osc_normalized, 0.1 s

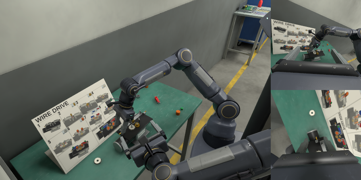R 530 84 961, 16 26 -95, 84 -54 0, 54. L 371 235 1144, 65 -73 -21, -68 -69 26, 110. Base. Camera 196 664 1664, 32 -75 -59, -93 -38 -2

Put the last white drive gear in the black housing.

[0.060, 0.118, -0.029, 0.006, -0.003, -0.055, 0.01, 0.000, 0.002, 0.000, 0.000, 0.000, 0.000, -1.00, 0.000, 0.000, 0.000]
